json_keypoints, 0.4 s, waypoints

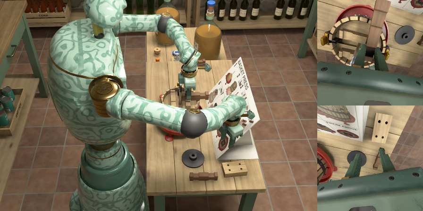R 521 -260 170, 0 0 -100, 31 -95 0, 43. L 413 -9 229, 1 1 -100, -14 -99 -1, 21. Base. Camera 69 -1198 1366, 12 70 -70, 98 -18 -1
{"right": {"points": [521.5, -259.9, 290.1, 511.3, -229.9, 170.2, 530.5, -289.5, 170.0]}, "left": {"points": [411.8, -9.8, 348.7, 410.1, -29.5, 228.5, 415.7, 11.1, 228.8]}, "base": [0.0, 0.0, 0.000]}

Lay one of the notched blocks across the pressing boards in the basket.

{"right": {"points": [521.7, -260.8, 290.2, 512.0, -228.7, 170.4, 531.8, -291.3, 170.0]}, "left": {"points": [349.8, -3.2, 335.9, 348.9, -12.9, 215.9, 352.2, 6.8, 216.0]}}
